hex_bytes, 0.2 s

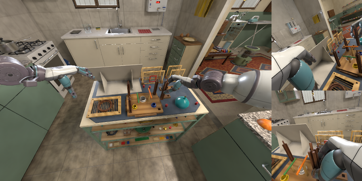R 200 441 437, -64 77 -8, -15 -2 99, 14, tips 21 40 153, 29 76 155, 5 75 155. L -297 348 378, 26 95 14, -46 25 -85, 119, tips 21 14 152, 30 -130 154, 6 -130 154. Base. Head -14 46. Camera 628, 0 72 70, 100 0 0

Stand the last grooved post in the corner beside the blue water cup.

8176769077F680E7EDFF5800800800800800800800800800800800800800800800000800800800800800800800800800800800800800800
